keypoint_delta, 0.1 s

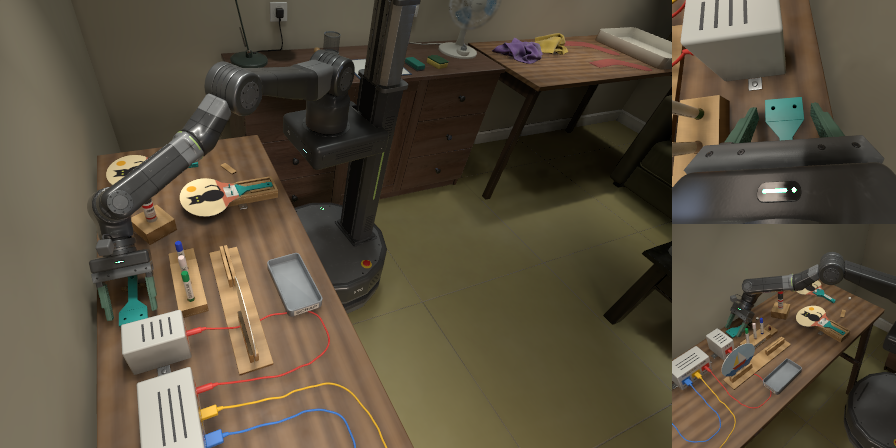R -367 756 489, 24 75 -62, -93 0 -36, 76. Base. Camera 781, 7 69 72, 100 -9 0

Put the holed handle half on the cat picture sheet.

R500500500462500486537500515 B500500500
